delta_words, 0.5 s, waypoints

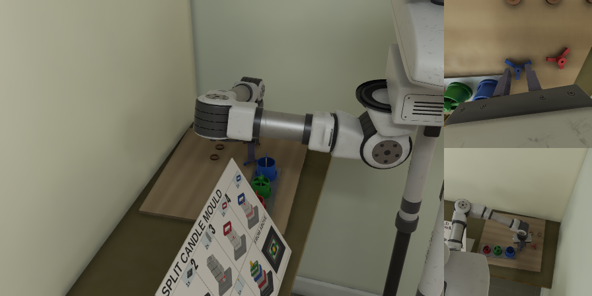R 54 946 1339, 0 100 0, 7 0 100, 30. Base. Camera 988, -2 57 82, 100 4 0

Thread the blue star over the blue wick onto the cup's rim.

R down 8 tipaway 0 close 20 B500500500
